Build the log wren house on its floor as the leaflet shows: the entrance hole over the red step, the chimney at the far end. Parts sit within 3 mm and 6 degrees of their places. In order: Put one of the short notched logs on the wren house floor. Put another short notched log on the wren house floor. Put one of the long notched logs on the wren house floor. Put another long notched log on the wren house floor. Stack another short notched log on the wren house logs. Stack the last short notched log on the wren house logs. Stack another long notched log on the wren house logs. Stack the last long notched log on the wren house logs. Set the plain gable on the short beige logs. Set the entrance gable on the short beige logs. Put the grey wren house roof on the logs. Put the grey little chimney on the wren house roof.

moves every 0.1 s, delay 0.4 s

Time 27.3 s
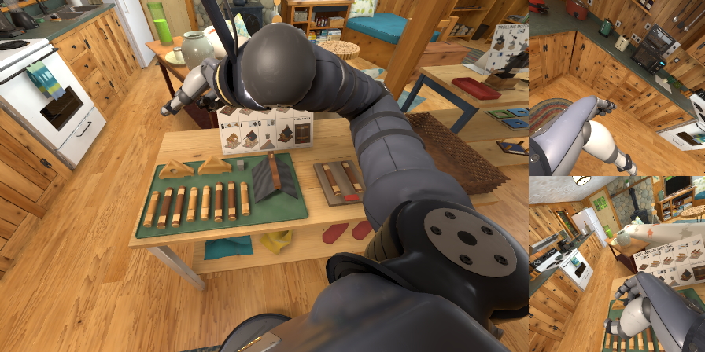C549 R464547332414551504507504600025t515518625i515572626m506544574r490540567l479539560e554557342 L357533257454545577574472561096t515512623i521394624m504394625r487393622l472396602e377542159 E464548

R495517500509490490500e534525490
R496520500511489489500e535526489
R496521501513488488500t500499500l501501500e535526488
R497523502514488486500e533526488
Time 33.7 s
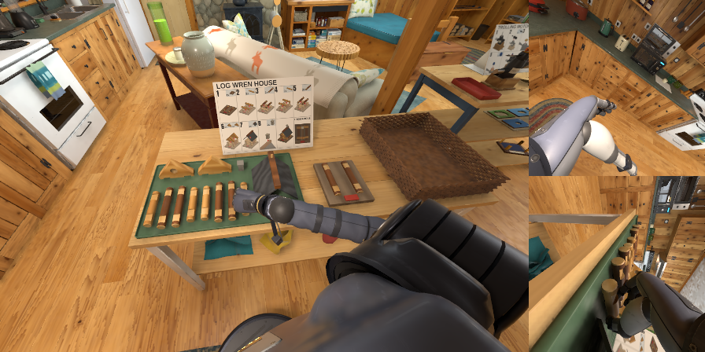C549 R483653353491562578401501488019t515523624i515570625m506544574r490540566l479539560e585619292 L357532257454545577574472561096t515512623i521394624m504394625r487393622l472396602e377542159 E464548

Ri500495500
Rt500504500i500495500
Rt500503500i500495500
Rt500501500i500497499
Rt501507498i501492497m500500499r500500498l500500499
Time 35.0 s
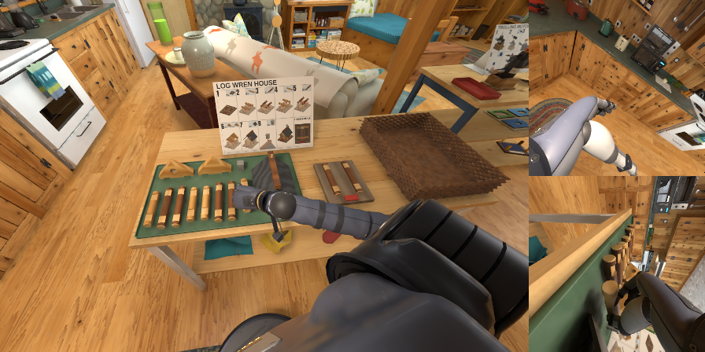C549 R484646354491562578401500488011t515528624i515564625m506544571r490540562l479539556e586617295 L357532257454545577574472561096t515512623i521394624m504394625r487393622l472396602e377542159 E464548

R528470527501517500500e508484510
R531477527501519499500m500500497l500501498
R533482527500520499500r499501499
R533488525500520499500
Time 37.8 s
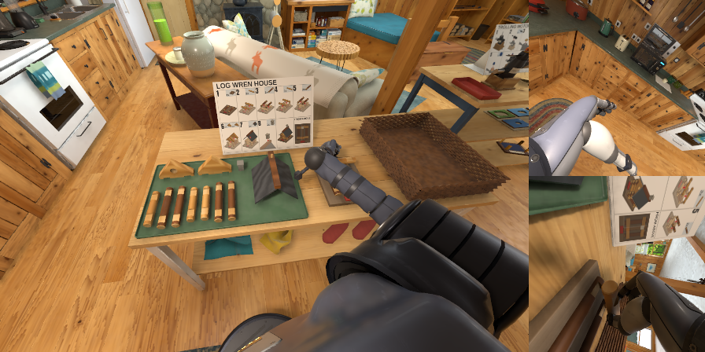C549 R574644391578562510488500599011t515528624i515564625m507545562r490543556l478541551e589614295 L357532256454545577574472561096t515512623i521394624m504394625r487393622l472396602e377542159 E464548

hold
hold
hold
R500506497500501500500
R500511497499501500500
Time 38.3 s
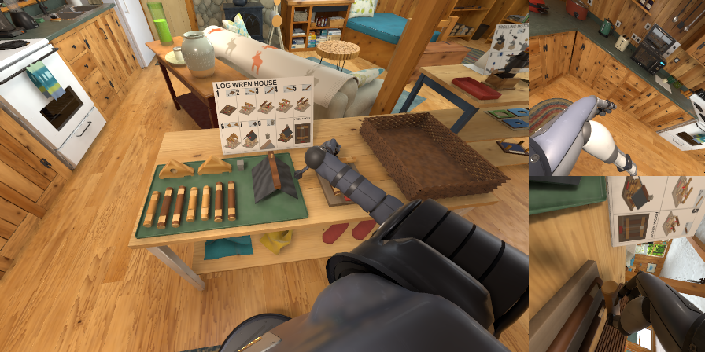C549 R574643391578562510488500599011t515528624i515564625m507545562r490543556l478541551e589614296 L357532257454545577574472561096t515512623i521394624m504394625r487393622l472396602e377542159 E464548

R500512498
R500509498
R499507498
R499506498
R500504498
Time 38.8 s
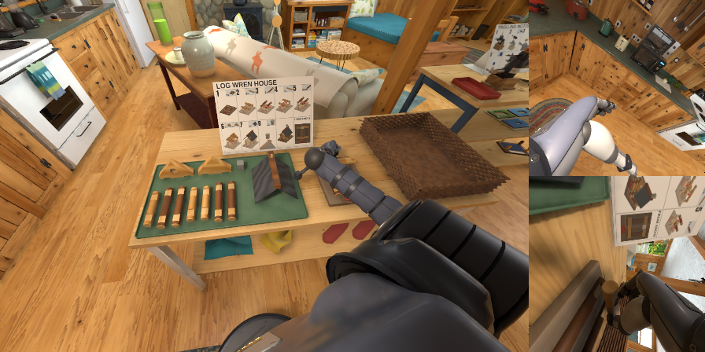C549 R574645391578562509488501599011t515528624i515564625m507545562r490543556l478541551e588615295 L357532257454545577574472561096t515512623i521394624m504394625r487393622l472396602e377542159 E464548

R500503497
hold
hold
R499500498
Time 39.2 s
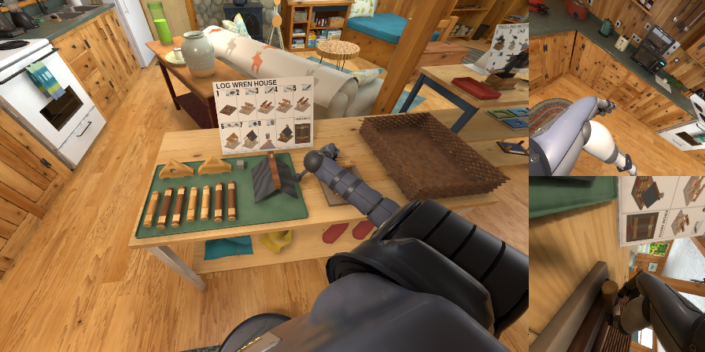C549 R574649391578562508489501599011t515528624i515564625m507545562r490543556l478541551e587616295 L357532257454545577574472561096t515512623i521394624m504394625r487393622l472396602e377541159 E464548

hold
hold
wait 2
R500501498
hold
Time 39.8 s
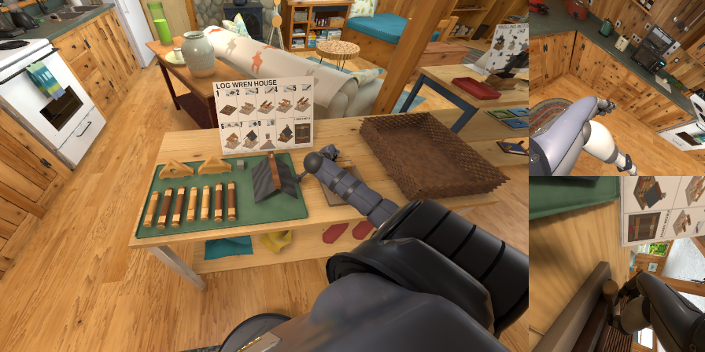C549 R574650391578562508488501599011t515528624i515564625m507545562r490543556l478541551e587616295 L357532257454545577574472561096t515512623i521394624m504394625r487393622l472396602e377542159 E464548

hold
Rt501511497i502489497
R500501498500500501500t500504499i500496499
Rt500499500i500501500
R500501498500500499500t500498500i500502500
R500500498500500499500t500497500i500503500
R499498498t500496500i500503500
R498488497t500497500i500504500m500500501
R494477496500498500500t501499500m500499505r500499502l501498503e500491514
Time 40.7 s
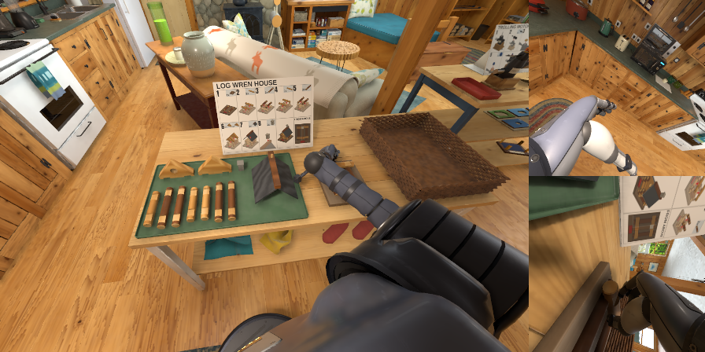C549 R574650391578562508489501599014t514527624i515565626m507545562r490543556l478541551e587616295 L357532257454545577574472561096t515512623i521394624m504394625r487393622l472396602e377542159 E464548

R485467494499494501500m500498507r500498506l500498505
R475463490499491502500m500498508r500498504l500499504
R465465487499488502500m500500506r500498506l500500502
R457471485498486502500r500499505l501500502
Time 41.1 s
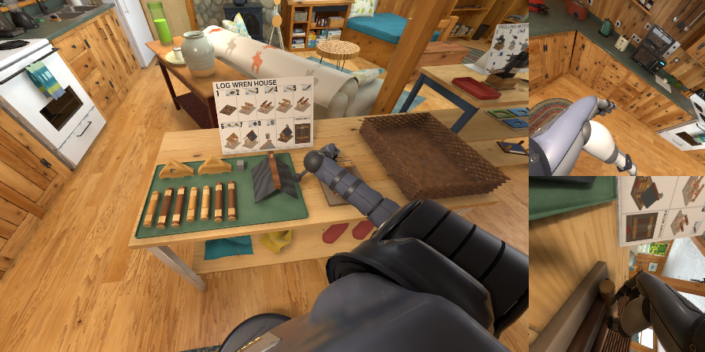C549 R574647391578562508488501599019t514523624i515569626m507545563r490543556l478541551e587616295 L357532257454545577574472561096t515512623i521394624m504394625r487393622l472396602e377542159 E464548

R453477484498484502500m500500502
R451482483499483502500m500500502r500500502
R450486482499484502500r500500501l500500502
R449489482499484502500r500500501
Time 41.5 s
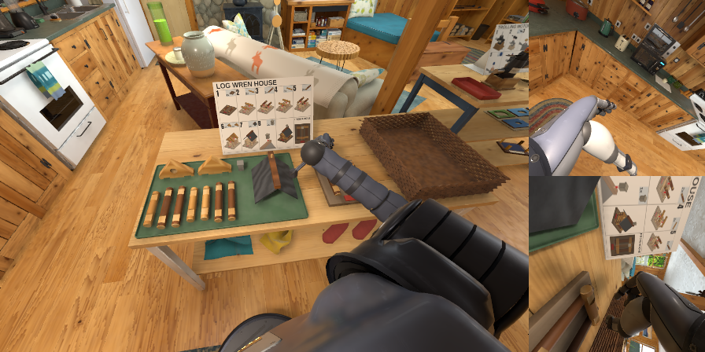C549 R562633387574564519473502596019t515523624i515571626m507543572r490540563l478540555e590612297 L357532257454545577574472561096t515512623i521394624m504394625r487393622l472396602e377542159 E464548

R448492483499484502500l500500502
R448494483500484502500
R448496482500484502500
R448497482500484501500
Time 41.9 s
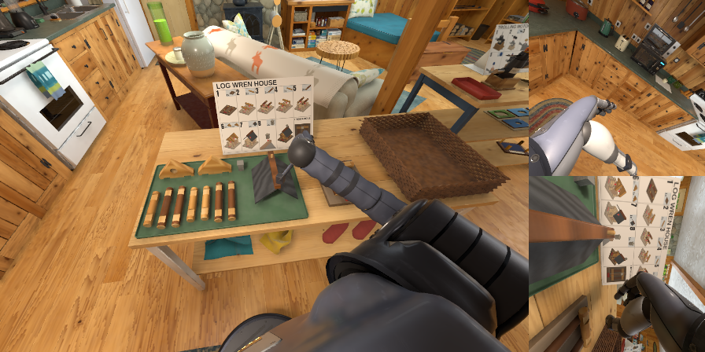C549 R541625381565567535451502587019t515523624i515571626m507543574r490540566l478539558e586613301 L357532257454545577574472561096t515512623i521394624m504394625r487393622l472396602e377542159 E464548

R448499482501485501500
R448500482501485501500
R448501482501485501500e482502508
R448502482501486500500e482501508
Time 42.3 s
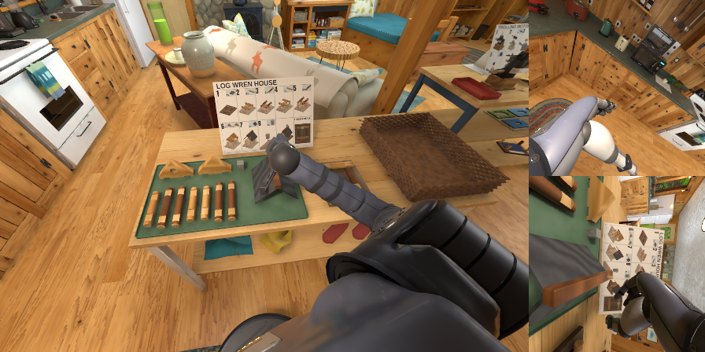C549 R518623375553569549432501573019t515523624i515571626m507543574r490540566l478539559e577617304 L357532257454545577574472561096t515512623i521394624m504394625r487393622l472396602e377541159 E464548

R448504482501486500500
R448504483501486500500
R448505483502486500500
R449506483502486500500
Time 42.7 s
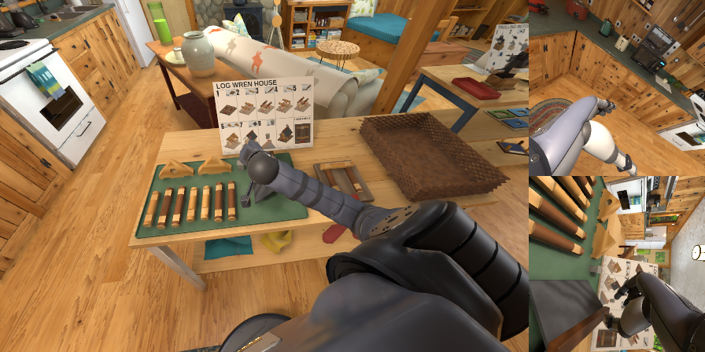C549 R496622369540569561417499556019t515523624i515571626m507543574r490540566l478539559e566620307 L357532257454545577574472561096t515512623i521394624m504394625r487393622l472396602e377541159 E464548

R449507482502487499500
R449508482502488499500
R449509483502488499500
R449509483502487498500
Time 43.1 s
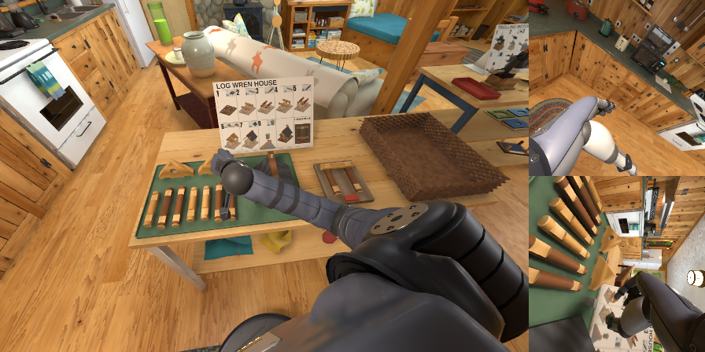C549 R473624363527567569408498538019t515523624i515571626m507543574r490540566l478539559e552623308 L357533257454545577574472561096t515512623i521394624m504394625r487393622l472396602e377542159 E464548

R449510483502488498500
R449511483502488498500
R449513484502489498500
R450514484502489497500
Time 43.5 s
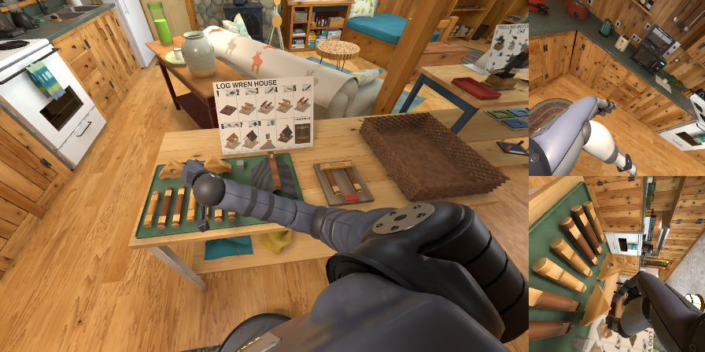C549 R451626356516565575402499521019t515523624i515571626m507543574r490540566l478539559e539624308 L357533257454545577574472561096t515512623i521394624m504394625r487393622l472396602e377542159 E464548

R451516484502490497500
R451518485502490496500
R454520486502491496500
R460522487502493497500
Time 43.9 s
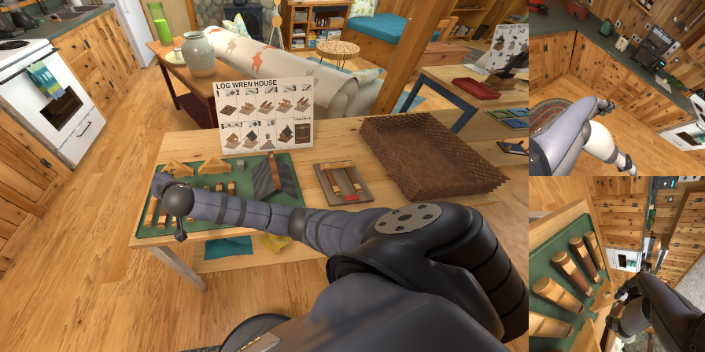C549 R428631350505562578400502505019t515523624i515571626m507543574r490540566l478539559e524623307 L357533257454545577574472561096t515512623i521394624m504394625r487393622l472396602e377541159 E464548

R472522490501495498500
R484519494500497498500
R494512497
R499505499500499500500
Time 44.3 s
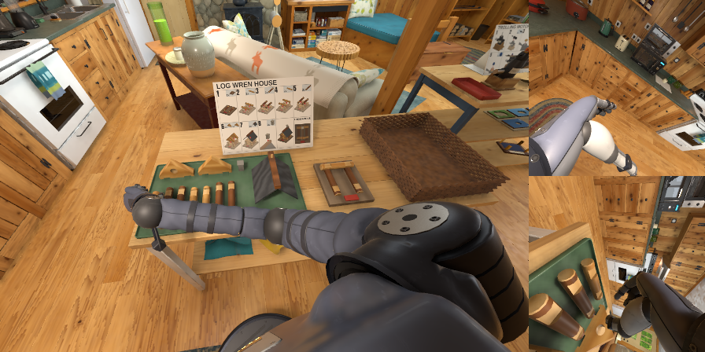C549 R408638345498559581401509492019t515523624i515571626m507543574r490540566l478539559e509619304 L357533257454545577574472561096t515512623i521394624m504394625r487393622l472396602e377541159 E464548

hold
R501502500
hold
hold
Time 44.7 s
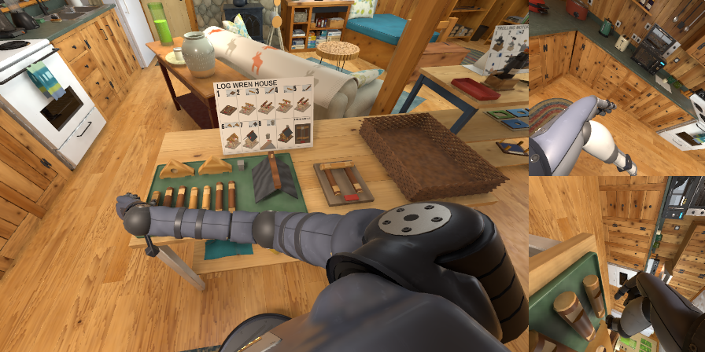C549 R401644343497558581401511488019t515523624i515571626m507543574r490540566l478539559e503618301 L357533257454545577574472561096t515512623i521394624m504394625r487393622l472396602e377541160 E464548

R500502500
R500503501
hold
hold
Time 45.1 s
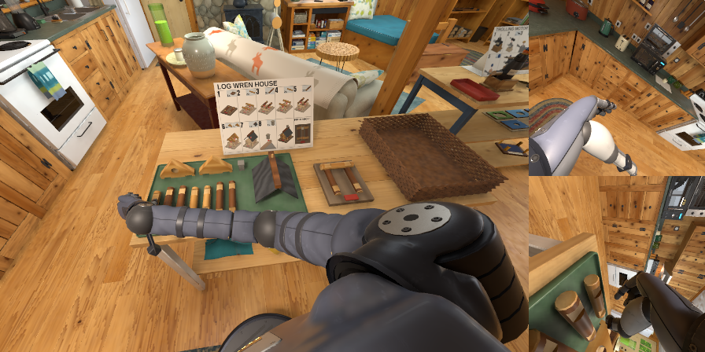C549 R402644344496558581401511488019t515523624i515571626m507543574r490540566l478539559e504618303 L358533258454545577574472561096t515512623i521394624m504394625r487393622l472396602e377541162 E464548

hold
R500507499
R500513498
R500516498500500500500
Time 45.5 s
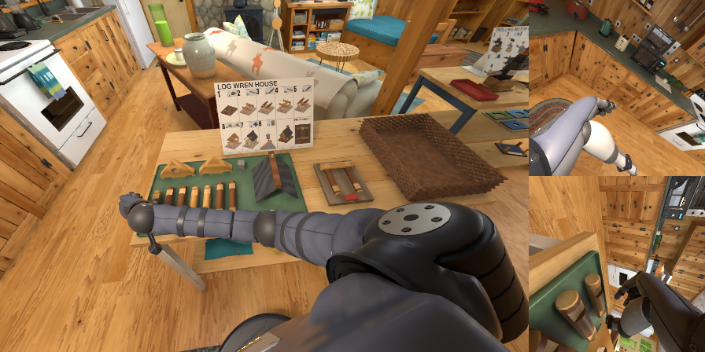C549 R402644345496558581401511488019t515523624i515571626m507543574r490540566l478539559e505618304 L358533259454545577574472561096t515512623i521394624m504394625r487393622l472396602e377540163 E464548

R499515498500500501500
R500514498
R500511498
R500508499
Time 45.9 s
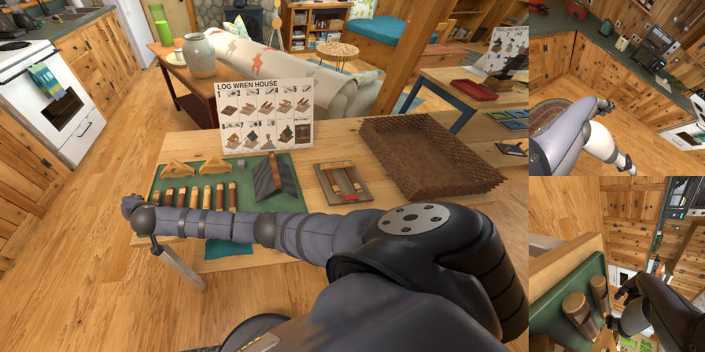C549 R402648345496558581401511488019t515523624i515571626m507543574r490540566l478539559e505618303 L358533259454545577574472561096t515512623i521394624m504394625r487393622l472396602e377540163 E464548

R499506499
R499504498
hold
hold
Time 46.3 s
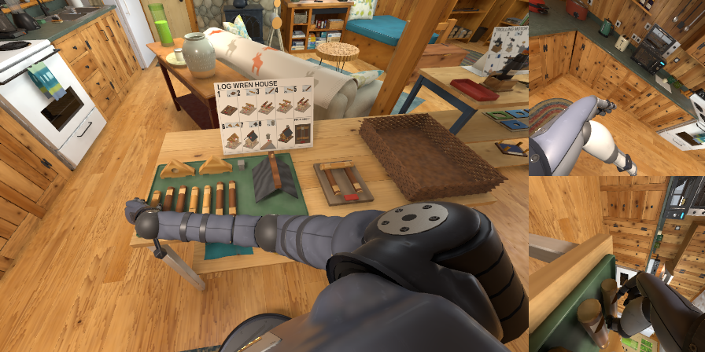C549 R402653345496558581401510488019t515523624i515571626m507543574r490540566l478539559e505620301 L358533259454545577574472561096t515512623i521394624m504394625r487393622l472396602e377540163 E464548

hold
hold
R500501498
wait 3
Rt500507500i500494500
Rt500509500
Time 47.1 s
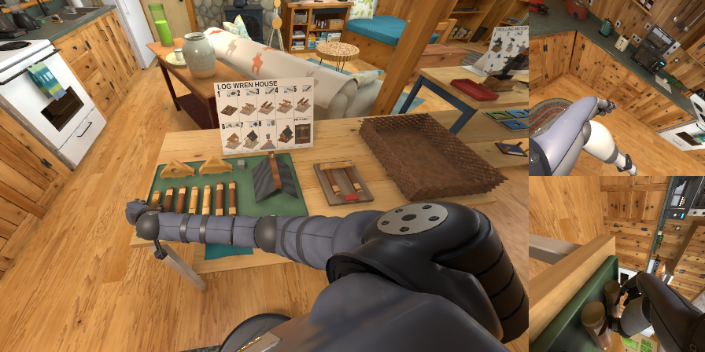C549 R402654345496558581401510488019t515523624i515571626m507543574r490540566l478539559e505620301 L358533258454545577574472561096t515512623i521394624m504394625r487393622l472396602e377540162 E464548

Rt500504500i500494500
Rt500499500i500497499
Rt500504499i501491498m500501499r500500499l501500499
Rt501512497i502487496m500500497r500500497l501500497
Rt501517495i502486495m500500497
R500498498t502516495i502487496m500500497r500500497l501500497
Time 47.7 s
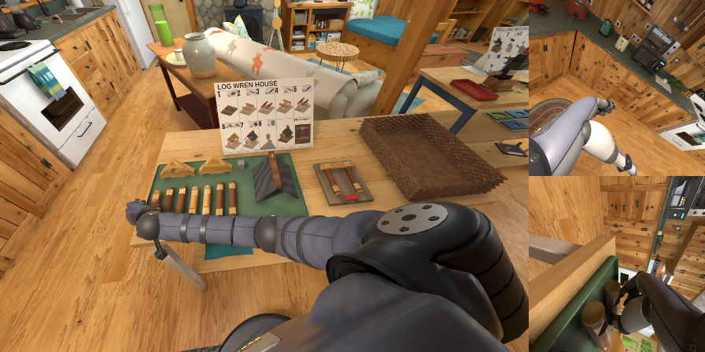C549 R402654345496558581401510488012t515528624i515567626m507543574r490540566l478539559e505620301 L358533259454545577574472561096t515512623i521394624m504394625r487393622l472396602e377540163 E464548

R503490499500501500500t502517495i502486496m500500497r500500497
R507479500500503501500t502515496m500500497l500500498
R517471501501506502500i502484495m500500497r500500497l500500498e517500514
R529468501501510503500e523503513
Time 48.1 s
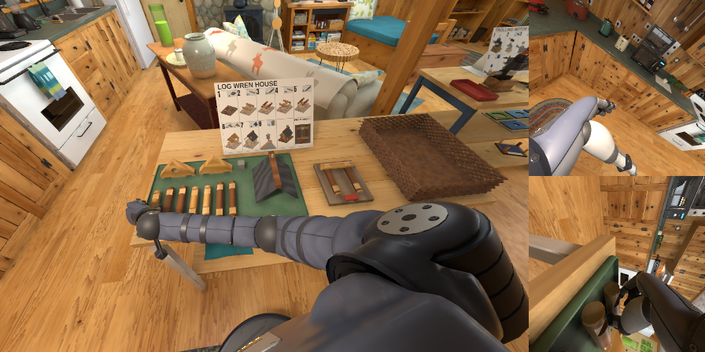C549 R402654345496558581401510488011t515528624i515564625m507543572r490540564l479539557e505620301 L358533259454545577574472561096t515512623i521394624m504394625r487393622l472396602e377540163 E464548

R539470503501513504500t501515496m500500497r500501497l500501498e528507510
R544473505501515504500
R547478505500516503500m500500497r500501498l500501498
R549481505500517503500
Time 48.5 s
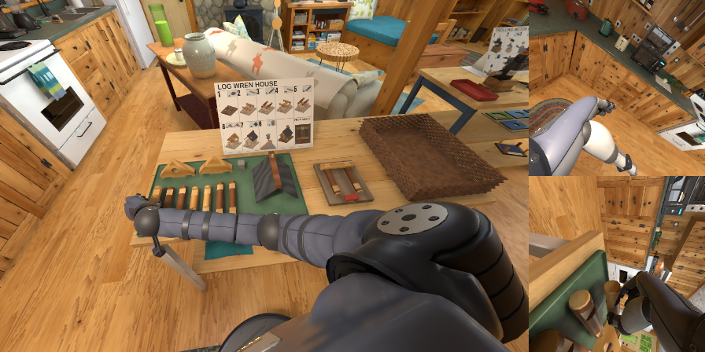C549 R406646346499558581401508492010t515529624i515565625m507544568r490540561l479539554e508620303 L358533259454545577574472561096t515512623i521394624m504394625r487393622l472396602e377540163 E464548

R550485505500517503500m500501498r500501499l500501499
R550486505500517503500
R550488504500516503500
R550489504500516502500r499501499
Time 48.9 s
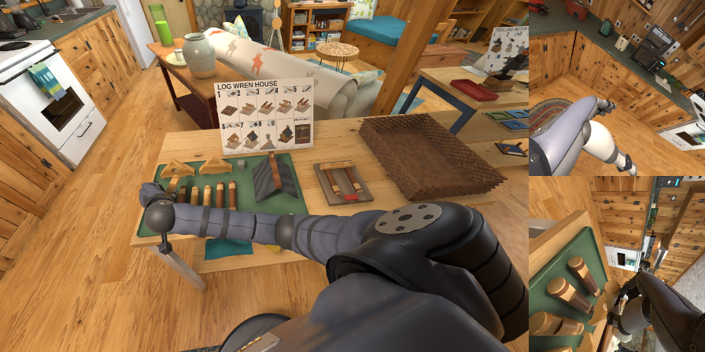C549 R425634348512558580401502513010t515529624i515565625m507544565r490541558l478541552e518624304 L358533259454545577575472561096t515512623i521394624m504394625r487393622l472396602e377540163 E464548

R551490504499516501500
R551491504499516501500e533501506
R551493503499515501500e535499506
R551493504499515501500
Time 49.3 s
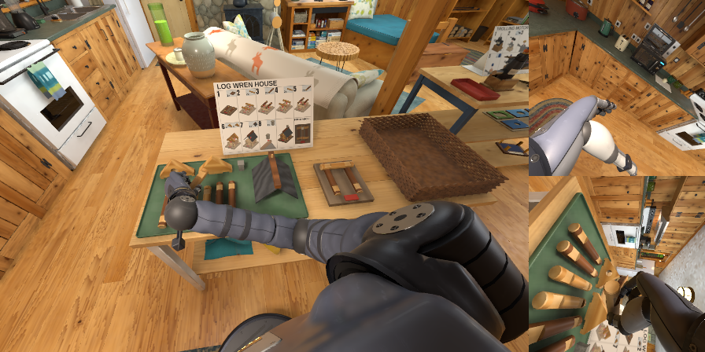C549 R447628350526560575407497535011t515529624i515565625m507545563r490542557l478541551e528628301 L358533258454545577575473561096t515512623i521394624m504394625r487393622l472396602e377540161 E464548

R552494505499515501500
R552496505499515500500
R552498506498515499500
R552498506498514499500
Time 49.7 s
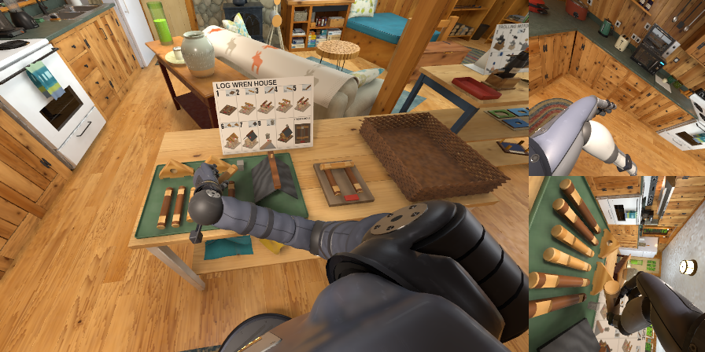C549 R470624351540563566417495555011t515529624i515565625m507545563r490542556l478542551e538629299 L357532257454545577575473561096t515512623i521394624m504394625r487393622l472396602e377541159 E464548

R552499506498514499500
R552500506498514499500e542490500
R552501506498513498500
R552502506498513498500
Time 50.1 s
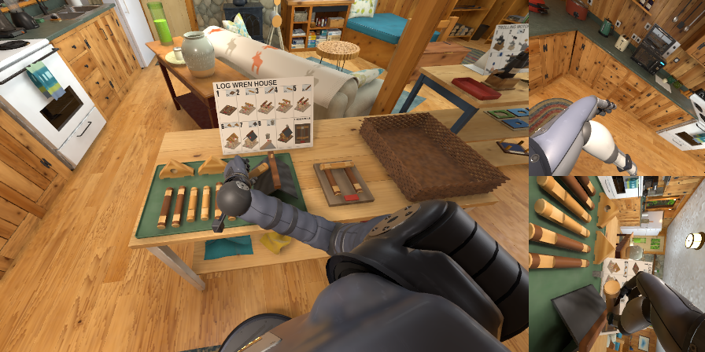C549 R493622354552565555431495572011t515529624i515565625m507545563r490542556l478542551e550630298 L357532257454545577575472561096t515512623i521394624m504394625r487393622l472396602e377542159 E464548

R552504506498513498500
R551504505498512498500
R551506505498512497500
R551508506498512496500
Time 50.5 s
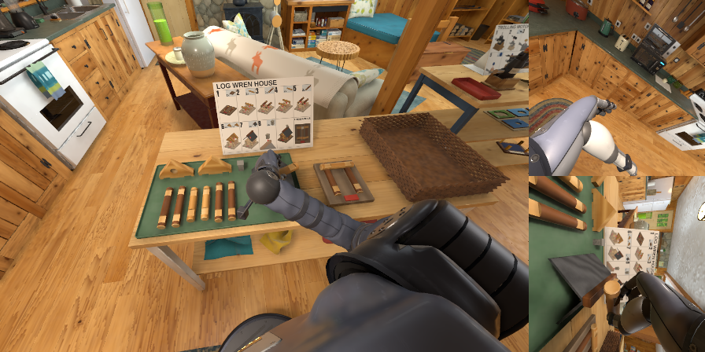C549 R516622357562567541446498584011t515529624i515565625m507545563r490542556l478542551e564627296 L357533257454545577575472561096t515512623i521394624m504394625r487393622l472396602e377542159 E464548

R550511506498511496500
R549513506499510496500
R549518505499510495500
R547522505499510495500
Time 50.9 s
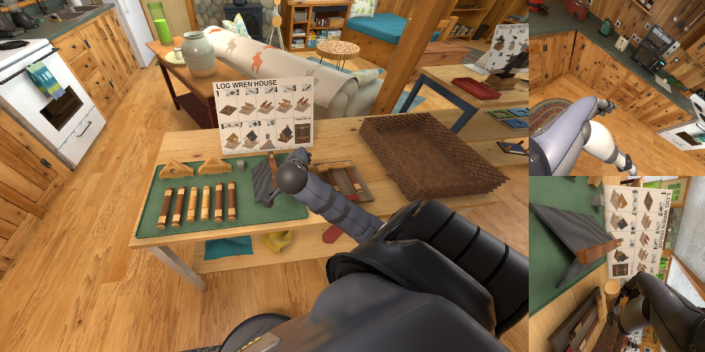C549 R540624359570567526462503593011t515529624i515565625m507545563r490542556l478542551e579623291 L357533257454545577575472561096t515512623i521394624m504394625r487393622l472396602e377542159 E464548

R541527504499508495500e514492491
R532531503499506496500
R520529501499503497500
R508524499500501498500
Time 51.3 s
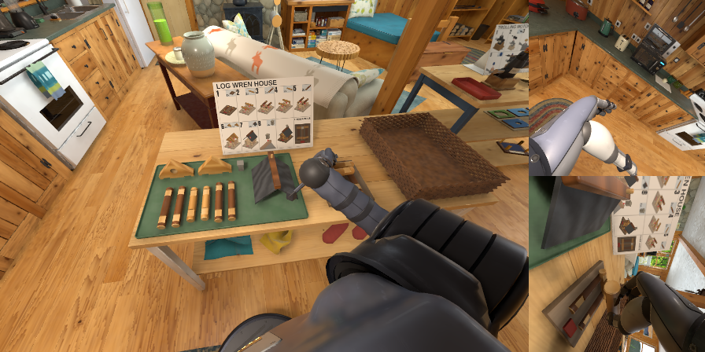C549 R562629362576563513478507597011t515529624i515565625m507545563r490542556l478542551e590620282 L357533257454545577575472561096t515512623i521394624m504394625r487393622l472396602e377542159 E464548

R501513498
hold
hold
hold
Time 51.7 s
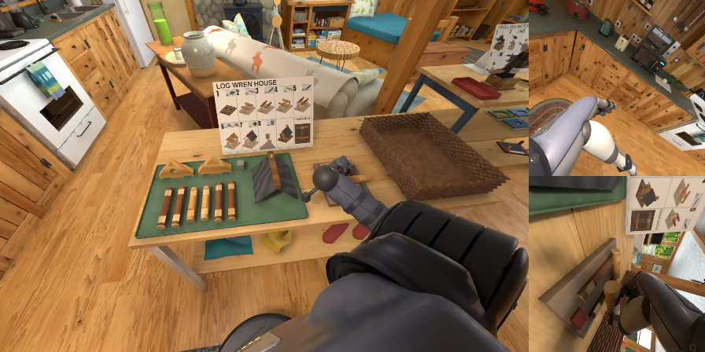C549 R577641364580559504488510599011t515529624i515565625m507545563r490542556l478542551e595618276 L357532257454545577575472561096t515512623i521394624m504394625r487393622l472396602e377542159 E464548

hold
hold
R498500498
R498499498
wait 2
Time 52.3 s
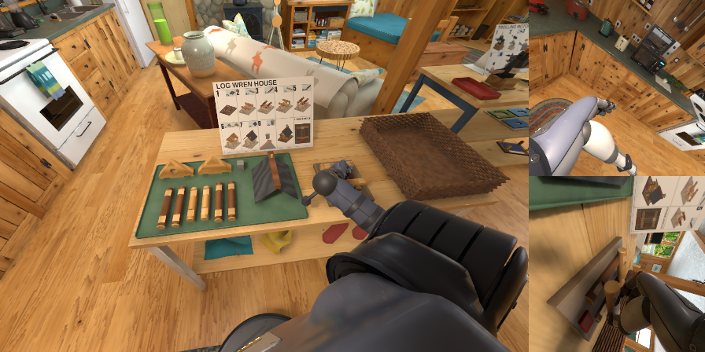C549 R578644364581559504488509599011t515529624i515565625m507545563r490542556l478542551e594618275 L357532257454545577574472561096t515512623i521394624m504394625r487393622l472396602e377542159 E464548

hold
R499505498
R500509498501500500500
R500510498
R499509498
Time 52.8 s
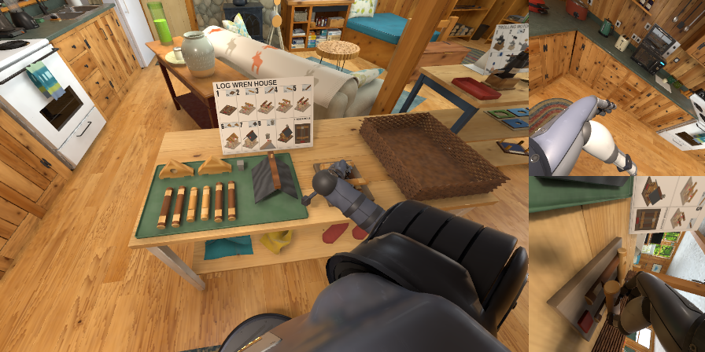C549 R577644364581559504488509599011t515529624i515565625m507545563r490542556l478542551e594618275 L357532257454545577574472561096t515512623i521394624m504394625r487393622l472396602e377542159 E464548

R499507499
R499506499
R499505498
R499504498
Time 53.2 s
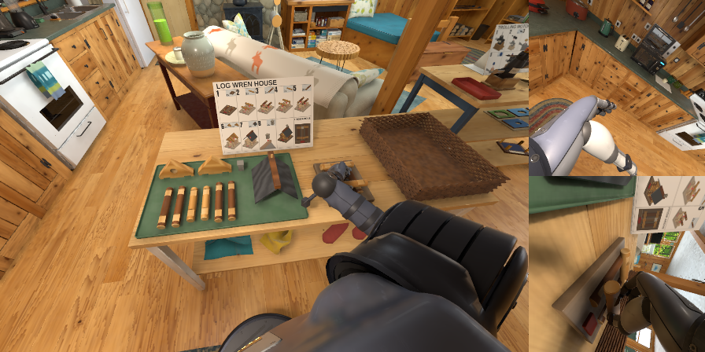C549 R577647364581559505488509599011t515529624i515565625m507545563r490542556l478542551e594619274 L357532257454545577574472561096t515512623i521394624m504394625r487393622l472396602e377542159 E464548

hold
R499501498
hold
hold
